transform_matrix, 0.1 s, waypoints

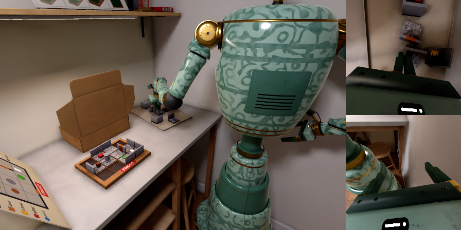R 112 -198 878, 55 65 -53, 83 -48 26, 110. L 308 556 866, 27 26 -93, 68 -73 0, 6. Base. Camera -834 234 1411, 88 16 -45, 17 -98 -1
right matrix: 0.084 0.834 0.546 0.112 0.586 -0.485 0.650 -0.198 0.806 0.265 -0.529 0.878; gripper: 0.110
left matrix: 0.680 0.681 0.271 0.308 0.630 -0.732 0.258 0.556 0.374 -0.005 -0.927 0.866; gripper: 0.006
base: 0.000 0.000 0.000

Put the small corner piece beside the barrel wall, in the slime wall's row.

right matrix: 0.082 0.836 0.542 0.112 0.583 -0.482 0.654 -0.198 0.808 0.262 -0.527 0.879
left matrix: 0.680 0.681 0.272 0.307 0.631 -0.732 0.258 0.556 0.374 -0.004 -0.927 0.895; gripper: 0.000
